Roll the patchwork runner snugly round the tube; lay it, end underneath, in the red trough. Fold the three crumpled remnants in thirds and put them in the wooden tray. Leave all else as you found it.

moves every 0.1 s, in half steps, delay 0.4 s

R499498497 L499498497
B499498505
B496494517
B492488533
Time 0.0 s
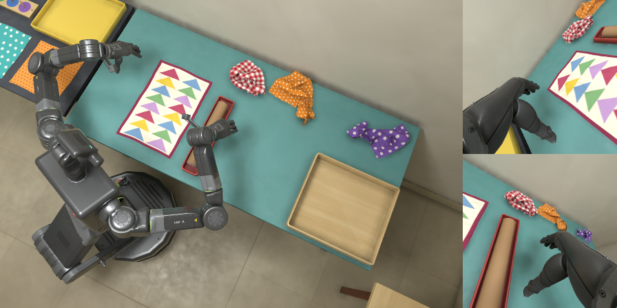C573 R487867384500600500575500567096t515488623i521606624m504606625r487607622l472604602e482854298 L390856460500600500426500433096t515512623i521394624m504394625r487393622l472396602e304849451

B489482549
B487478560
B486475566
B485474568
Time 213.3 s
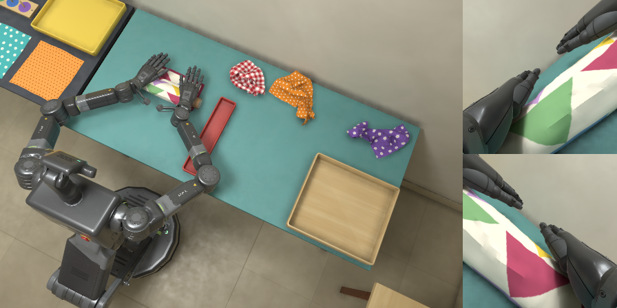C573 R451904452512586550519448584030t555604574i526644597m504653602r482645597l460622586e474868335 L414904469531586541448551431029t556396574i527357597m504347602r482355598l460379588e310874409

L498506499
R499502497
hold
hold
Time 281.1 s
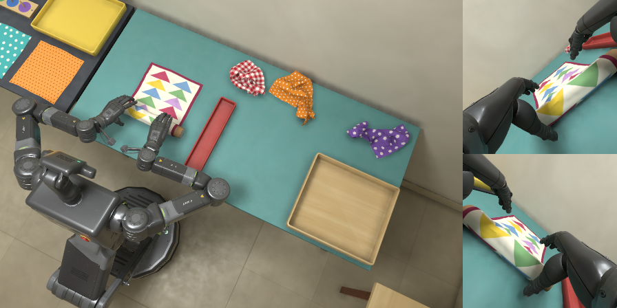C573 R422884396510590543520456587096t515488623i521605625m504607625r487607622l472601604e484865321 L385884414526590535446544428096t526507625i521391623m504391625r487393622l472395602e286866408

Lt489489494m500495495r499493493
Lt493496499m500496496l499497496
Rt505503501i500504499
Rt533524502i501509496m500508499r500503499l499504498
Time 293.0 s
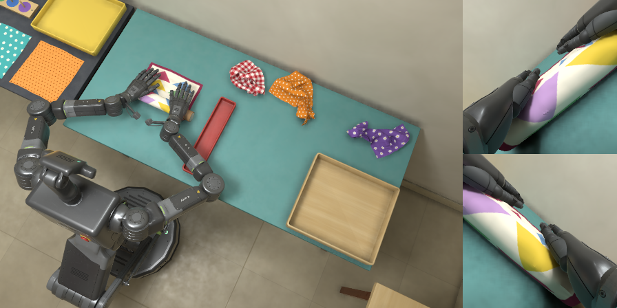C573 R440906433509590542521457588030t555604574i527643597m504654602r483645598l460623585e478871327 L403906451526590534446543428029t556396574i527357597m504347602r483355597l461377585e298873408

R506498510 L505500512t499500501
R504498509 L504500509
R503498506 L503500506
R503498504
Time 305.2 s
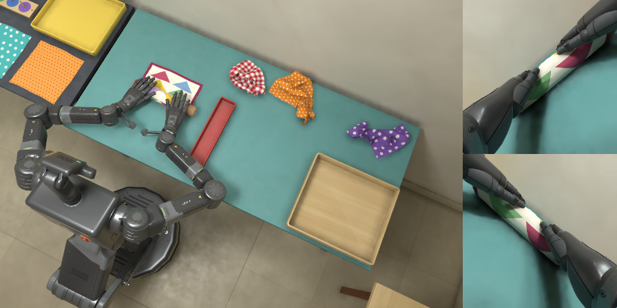C573 R436908422509590543520456587029t555605573i527643597m504654602r483645598l461622586e480875321 L399907441527589536446545429028t555395573i527356597m504347602r483355597l460379588e293876405

R508502515t501498503 L505506516
R506502514t501497503 L505504516t502503504
R507502513t502497503 L504504514t502503504
R507502513t501497504 L504504514
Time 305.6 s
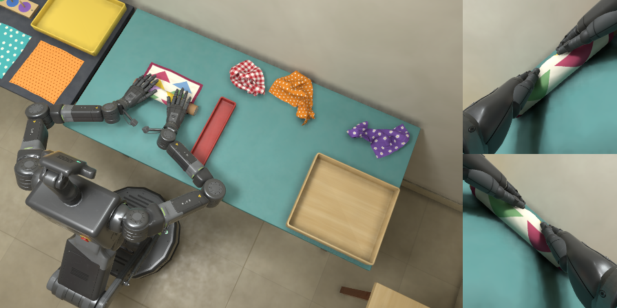C573 R437907425509589544520455587029t555605573i527644597m504654602r483645598l460623585e479874322 L400907444527589536446545429028t555395573i527356597m504347602r483355597l460377586e294876406

R507502513 L504506514t500502504i500500501
R506502514 L504504514
R506502514t501498503 L504504514
R507502513 L506504514
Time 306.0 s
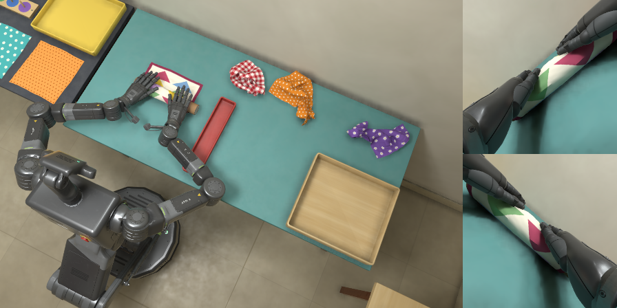C573 R438907428509589544520455587030t555604574i527644597m504654602r483645598l460623585e479874324 L402906447527589536446545429029t556396574i527356596m504347602r483355597l460377586e296875407

R507502513 L506504514t500502502i500500499
R507502513 L504504514
R507502513t501499501 L504504514i500500499
R506500514 L504502514t502501501
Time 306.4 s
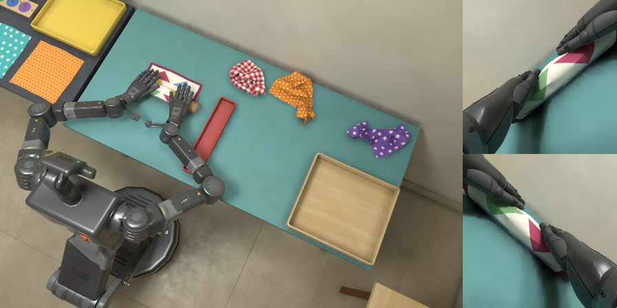C573 R440906431509590544520455587030t556603575i527644597m504654602r483645598l460623585e478873325 L403906450527589536446545429030t556397575i527356597m504347602r483355597l460377586e298875407

R506500514 L506502514
R506500514 L506502514
R507500513 L507502513
R507500513 L505502512
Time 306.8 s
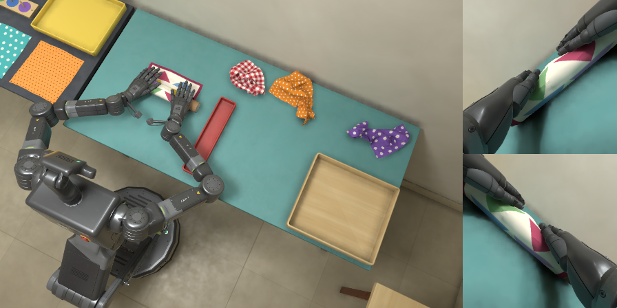C573 R441906434509590543520456587031t556603575i527644597m504654602r483645598l460623585e478873326 L404906453527590535446545428030t555397575i527357596m504347602r483355597l460377586e299875408

R507500513t501500500 L504502514t499500500
R506500514t500500499 L506502514
R506500514t499500500 L506502514
R507500513t497501500 L506500514
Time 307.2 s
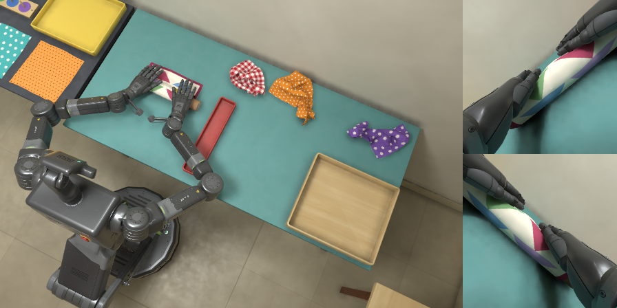C573 R442906437509590543520456588031t556603575i527644597m504654602r483645598l460623585e477872328 L406906455527590535446544428030t556397575i527357596m504347602r483355597l460377586e301874408

R507498513t494502501 L506500514t501500500
R507498513t498501500 L507500513
R507500513t501499500 L507500513
R507500513t503499500 L504500514
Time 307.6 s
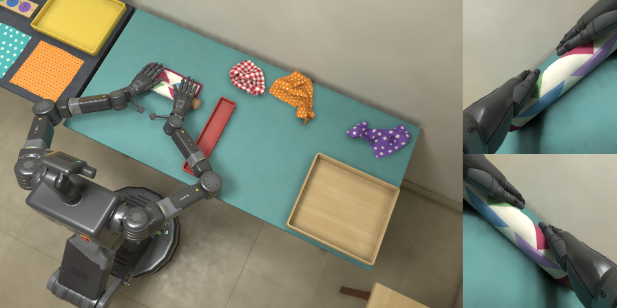C573 R444906440509590543520456588031t558603574i527644597m504654602r483645598l460623585e476872330 L407906458526590535446544428029t555396575i527357596m504347602r483355597l460377586e303874409

R504500514 L504500514
R504500514t502499500 L506500514
R507500513 L507500513t499500500
R507500513 L506502514
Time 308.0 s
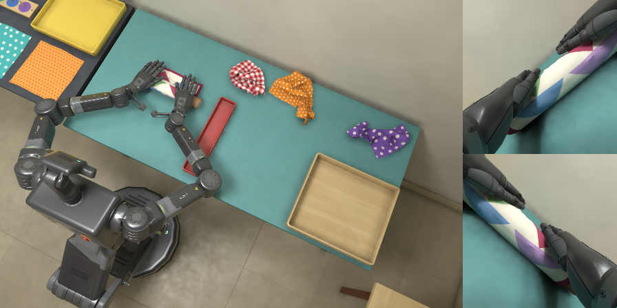C573 R445906443510590543520456588029t554604575i527644597m504654602r483645598l460623585e475872331 L409906461526590535446544428029t556396574i527357596m504347602r483355597l460377586e305873409

R506500514 L506502514
R504500514 L507502513
R506500514t501500500 L507502513
R506500514 L507502513
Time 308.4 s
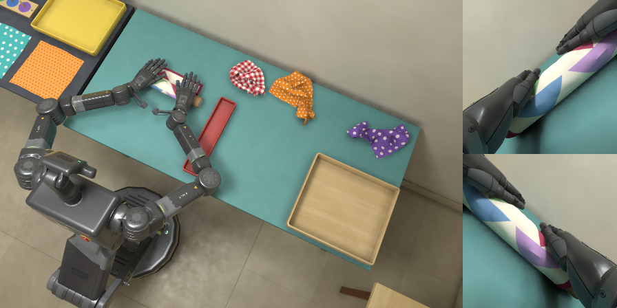C573 R447906445509590543520456588030t555604574i527644597m504654602r483645598l460623585e474871333 L410906464526590535446544428029t556396574i527357596m504347602r483355597l460377586e307873409

R506500514 L507502513
R507500513 L507502513
R509500514 L507502513
R509500514 L507502513
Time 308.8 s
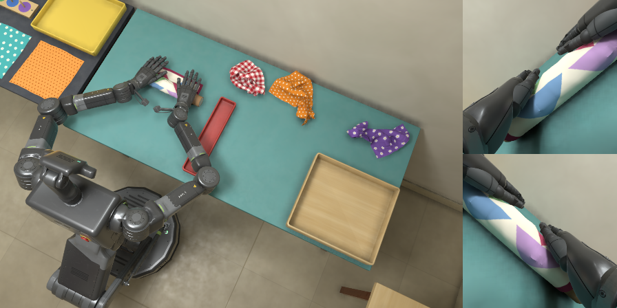C573 R448906448509590543520456588030t556603574i527644597m504654602r483645598l460623585e473871335 L411906467526590535446544428029t555396574i527357596m504347602r483355597l460377586e309872410

R507500513t499501500 L507500513
R507500513 L505500512t501501500
R509500514 L505500512
R509498514t496501500 L507500513
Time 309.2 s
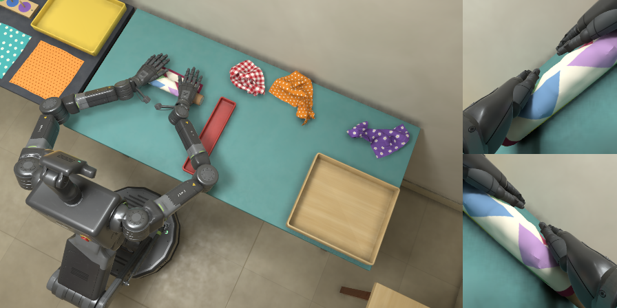C573 R449906451509590543520456588030t557603574i527644597m504654602r483645598l460623585e472870337 L412906470526590535446544428029t555396574i527357596m504347602r483355597l460377586e311872410

R507498513t495502500 L508502511t499500500
R507500513t494502500 L508502511t497499500
R507500513t500500501 L508500511
R507500513t503499500 L507500513t498499500
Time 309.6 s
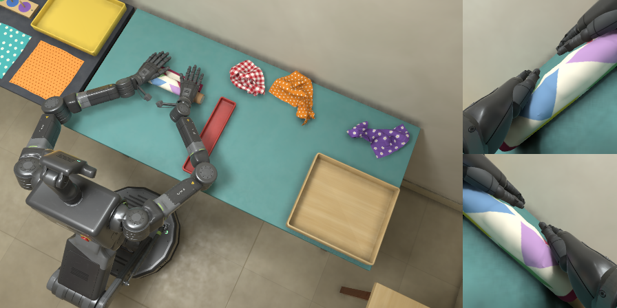C573 R451906454510590543520456588030t557604574i527644597m504654602r483645598l460623585e471870338 L413906473526590535446544428030t555397574i527357596m504347602r483355597l460377586e313871410

R504500514 L509502514
R505500512t502499500 L507502513
R505500512t503499500 L506500510t498499501
R506500510t502499500 L504500509
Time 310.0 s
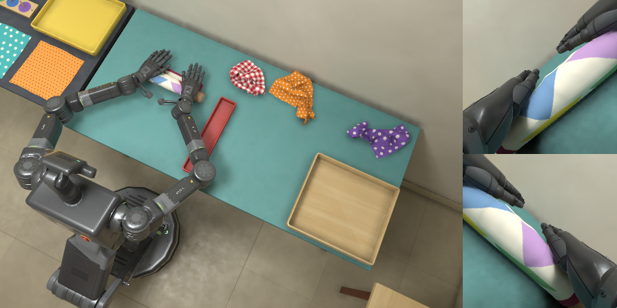C573 R452906457510590543520456588029t552605574i527644597m504654602r483645598l460623585e469869340 L415906476526590535446544428029t553396574i527357596m504347602r483355597l460377586e316870411

R502500508t501499500 L504500509t499500500
Rt499500500 Lt501501499
R499500502
L501500498
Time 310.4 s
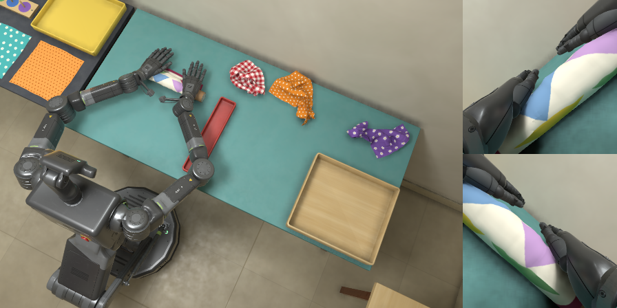C573 R453906460509590542520457588030t556604574i527644597m504654602r483645598l460623585e468868342 L416906478526590535446544428028t552395574i527357596m504347602r483355597l460377586e318870411

hold
hold
Lt500499500
R497500496t499501500 L497500496
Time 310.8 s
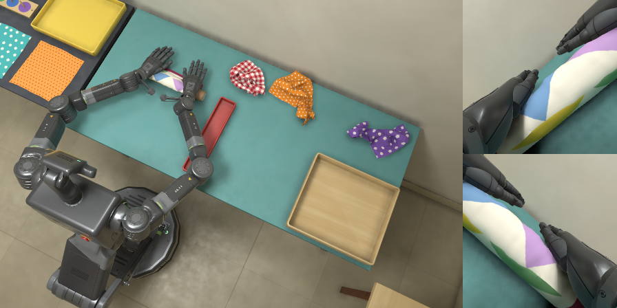C573 R454906461509590542520457588031t556603574i527644597m504654602r483645598l460623585e467868343 L417906480526590535446544428029t552396574i527357596m504347602r483355597l460377586e320869411

R495500493 L497500494 B502499500
R492500489 L492500489t499500500 B505499500
R490500485 L491502486 B508498500
R488500484t501500500 L488502484 B510498500
R484500480 L484500480 B511497500
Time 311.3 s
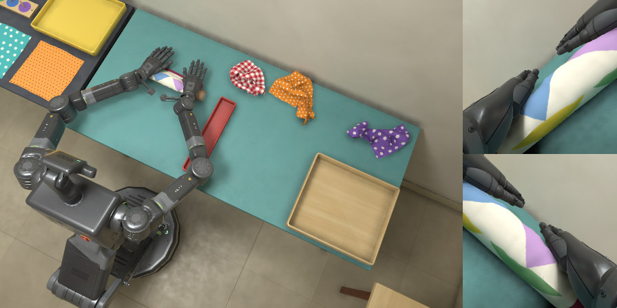C573 R454906461509590543520456588030t556604574i527644597m504654602r483645598l460623585e467868343 L417906480526590535446544428028t552395574i527357596m504347602r483355597l460377586e320869411

R483500477t499500500 L481500476t500500501 B512497500
R480498473t497501500 L480500473t499500501 B514497500
R480500473t496501500 L480502473t500500501 B515497500
R478500473t499500500 L478500473 B515496500
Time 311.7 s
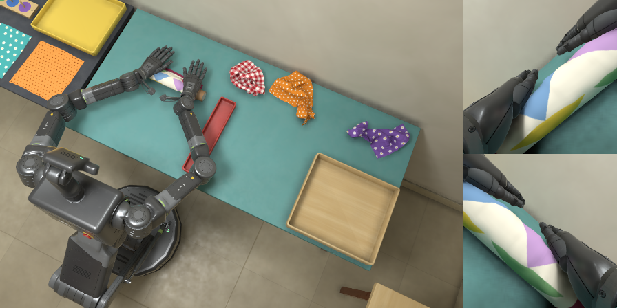C573 R454906461510590543520456588030t556604574i527644597m504654602r483645598l460623585e470869344 L417906480526590535446544428028t551395574i527357596m504347602r483355597l460377586e319870413

R479500471 L477500472t501500499 B515496500
R479500471t503499500 L479500471 B514497500
R479500475e507504490 L480500473 B513497500
R481500476e506502492 L481500476e478500499 B512497500
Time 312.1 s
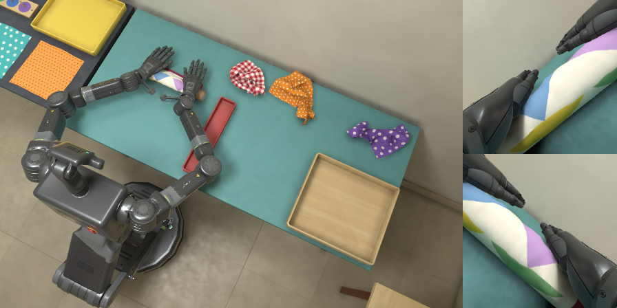C573 R454906462510590543520456588029t553605574i527644597m504654602r483645598l460623585e475871346 L417906480526590535446544428028t551395575i527357596m504347602r483355597l460377586e317872417

R484500480 L484502480 B511497500
R487500482 L487500482 B509498500
R489500487 L490502485 B507499500
R492500489 L492500489 B505499500
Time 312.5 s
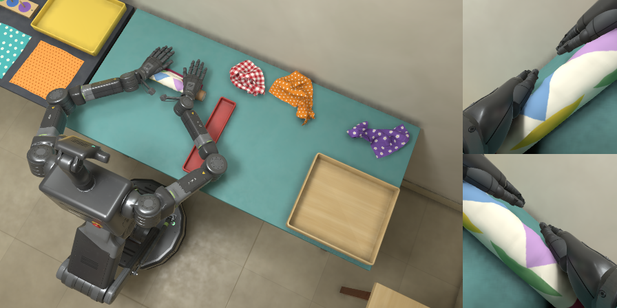C573 R454906461509590543520456588030t556604574i527644597m504654602r483645598l460623585e481873348 L417906480526590535446544428028t552395574i527357596m504347602r483355597l460377586e315874421

hold
hold
L499500497t500500501
hold
